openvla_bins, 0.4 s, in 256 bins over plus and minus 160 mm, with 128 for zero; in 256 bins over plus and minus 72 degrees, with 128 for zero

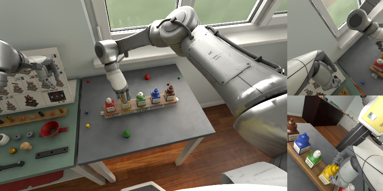R -96 7 697, 0 62 78, 44 70 -56, 26, tips 15 27 134, 26 70 135, 6 69 135, -11 47 60. L -357 -56 566, 0 63 78, 2 78 -63, 13, tips 15 -30 134, 16 -71 135, 7 -47 80, -11 -44 71. Base. Head -13 51. Camera 657, 0 -63 -78

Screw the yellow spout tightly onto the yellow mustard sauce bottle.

127 127 130 127 183 196 28 128 128 128 128 128 128 128 128 128 128 128 128 128 128 128 128 128 128 31 128 128 128 128 128 128 128 128 128 128 128 128 128 128 128 128 128
